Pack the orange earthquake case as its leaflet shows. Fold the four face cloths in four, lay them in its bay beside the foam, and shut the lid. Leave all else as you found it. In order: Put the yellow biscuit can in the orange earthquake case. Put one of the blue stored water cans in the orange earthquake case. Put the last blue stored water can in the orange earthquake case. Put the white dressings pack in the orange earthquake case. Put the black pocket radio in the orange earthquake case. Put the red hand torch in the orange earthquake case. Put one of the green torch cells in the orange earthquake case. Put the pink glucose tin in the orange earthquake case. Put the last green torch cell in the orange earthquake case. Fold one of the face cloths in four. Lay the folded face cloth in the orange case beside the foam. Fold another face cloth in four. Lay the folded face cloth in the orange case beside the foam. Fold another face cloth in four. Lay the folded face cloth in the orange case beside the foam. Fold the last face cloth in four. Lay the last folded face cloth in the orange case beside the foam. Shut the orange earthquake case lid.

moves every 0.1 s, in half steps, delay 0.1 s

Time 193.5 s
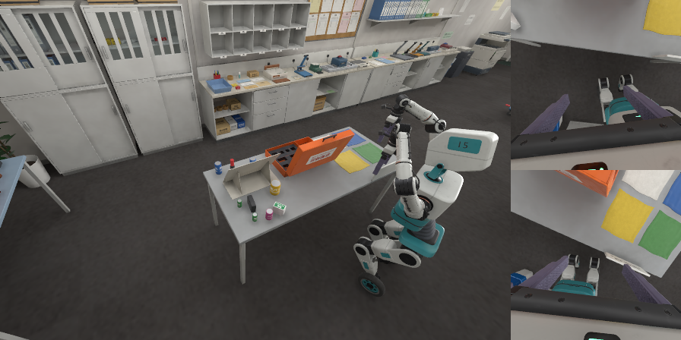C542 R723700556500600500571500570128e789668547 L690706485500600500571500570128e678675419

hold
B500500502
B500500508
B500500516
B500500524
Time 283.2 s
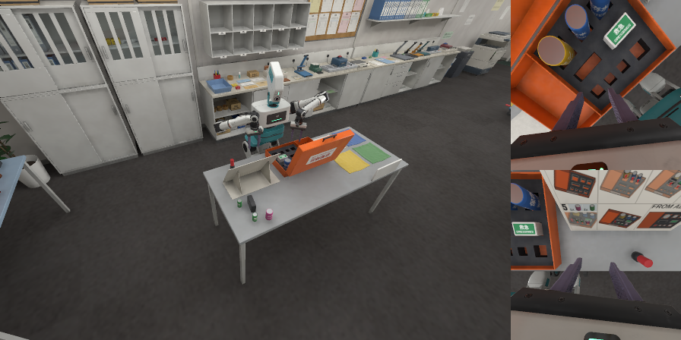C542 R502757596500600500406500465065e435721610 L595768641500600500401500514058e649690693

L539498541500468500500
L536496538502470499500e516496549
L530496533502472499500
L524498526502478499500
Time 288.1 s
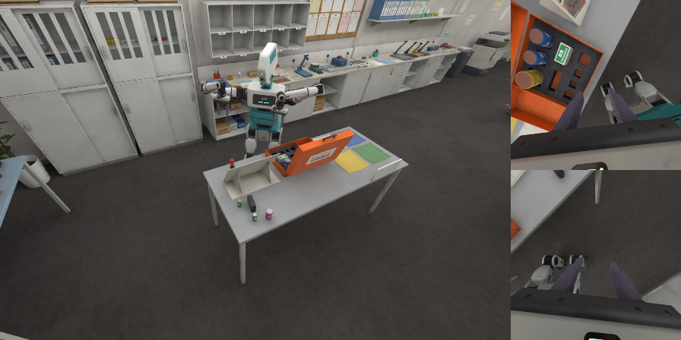C542 R433730676500600500407500536065e392693731 L550740649500600500412500547058e624663659

R501500502 B474502417
B475502418
B475502419
B476502421
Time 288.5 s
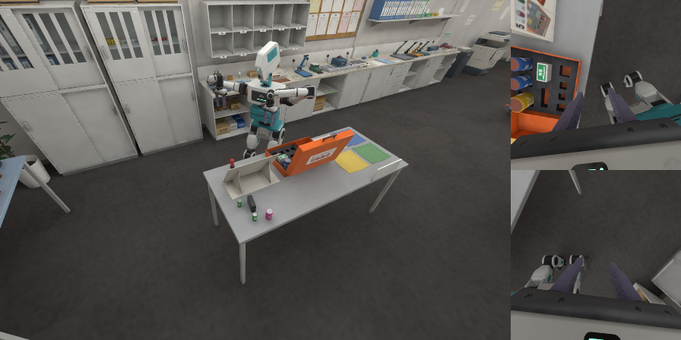C542 R424730714500600500419500559065e399693777 L530740658500600500427500568058e604663649

B476501423
B477501426
B478501430
B480502434
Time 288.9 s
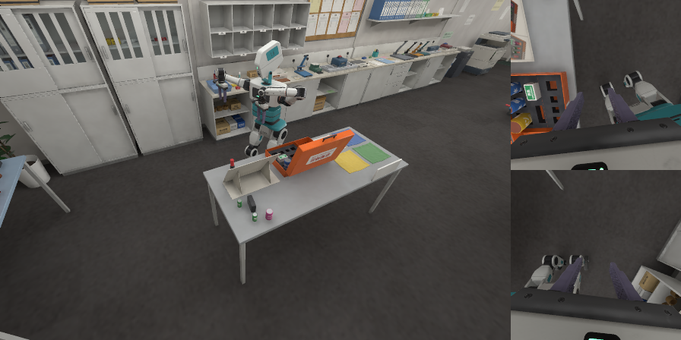C542 R425730749500600500435500576065e415693817 L515740670500600500445500583058e585663644

B481501438
R499500498 B483501443
B484501449
R499500498 B486501454
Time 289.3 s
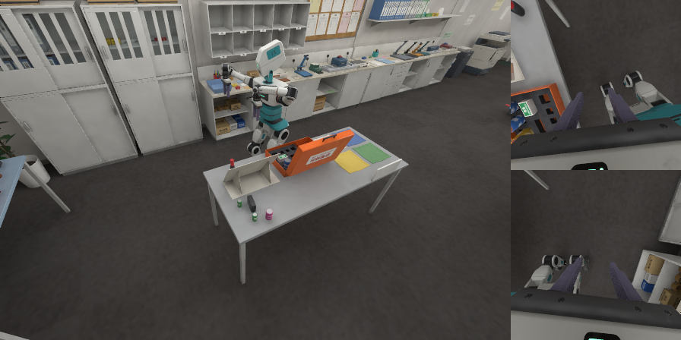C542 R432730777500600500451500587065e435693845 L505740682500600500462500592058e569663643

B487500460
B489500466
L500500500 B491500472
R499500498 L501500498 B494500478
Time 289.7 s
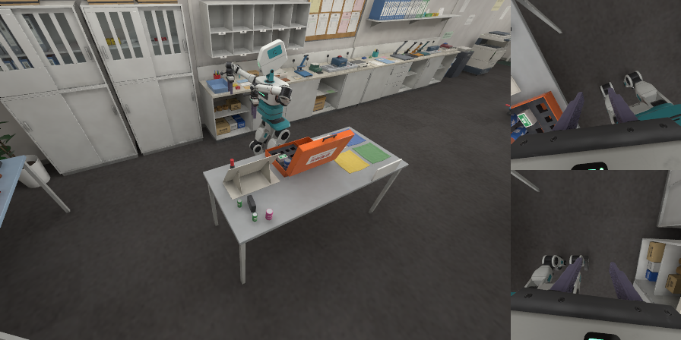C542 R439730794500600500462500593065e451693862 L500740691500600500474500596058e558663644

B496500485
R499500498 B498500492
hold
B504500500
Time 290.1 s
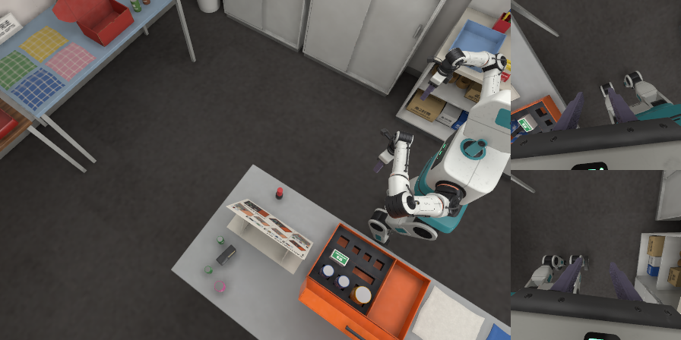C566 R714841505500600500571500571065e781804521 L643851409500600500579500562058e622774337

B510500500
B515500500
R498502502 B520500500
B525500500
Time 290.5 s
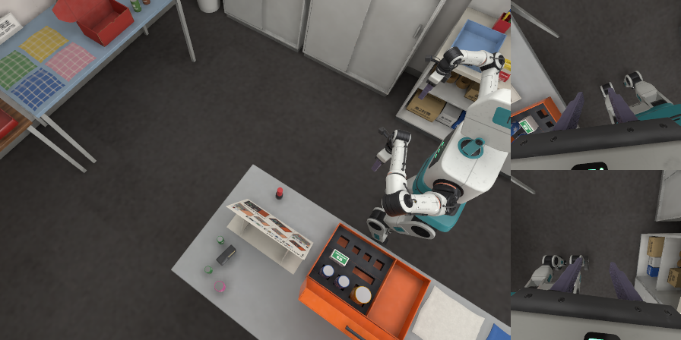C566 R711841507500600500571500571065e778804523 L640851411500600500579500562058e619774339

B530500500
B535500500
B540500500
B544500499
